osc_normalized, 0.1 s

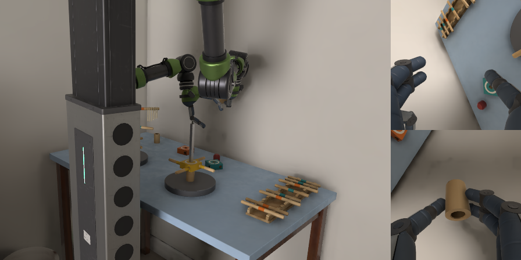R 571 170 300, 45 71 -53, 29 45 85, 24, tips 0 -21 145, 12 21 146, -12 20 146. L 395 75 256, 44 -61 -66, -58 38 -72, 81, tips 0 50 146, 12 -49 147, -12 -49 146. Base. Camera -593 -967 582, 63 73 -26, 76 -65 4

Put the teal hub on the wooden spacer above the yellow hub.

[0.001, -0.015, 0.024, 0.031, 0.093, -0.111, 0.86, 0.000, 0.000, 0.000, 0.000, 0.000, 0.000, 0.000, 0.000, 0.000, 0.026, 0.013, -0.044, -0.040, 0.059, 0.169, -0.29, 0.000, 0.000, 0.000, 0.000, 0.000, 0.000, 0.000, 0.000, 0.000, 0.000, 0.000, 0.000]
